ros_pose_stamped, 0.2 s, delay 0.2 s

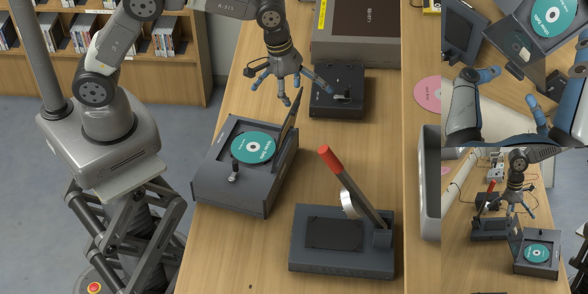R 380 -300 286, 11 -17 -98, 84 55 0, 55, tips 0 -34 123, 96 0 108, 0 34 123, -96 0 108. Camera -391 -1260 1364, 35 61 -71, 82 -57 -9
pose: {position: {x: 0.3801, y: -0.2996, z: 0.2861}, orientation: {x: 0.475, y: 0.875, z: -0.047, w: 0.089}}
gripper: {position: 0.0547}
thumb: {thumb_x: 0.0000, thumb_y: -0.0340, thumb_z: 0.1233}
index: {index_x: 0.0960, index_y: 0.0000, index_z: 0.1084}
middle: {middle_x: 0.0000, middle_y: 0.0341, middle_z: 0.1228}
ring: {ring_x: -0.0961, ring_y: 0.0000, ring_z: 0.1084}

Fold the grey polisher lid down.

pose: {position: {x: 0.3820, y: -0.3038, z: 0.2651}, orientation: {x: 0.474, y: 0.875, z: -0.047, w: 0.089}}
gripper: {position: 0.0552}
thumb: {thumb_x: 0.0000, thumb_y: -0.0343, thumb_z: 0.1233}
middle: {middle_x: 0.0000, middle_y: 0.0344, middle_z: 0.1229}
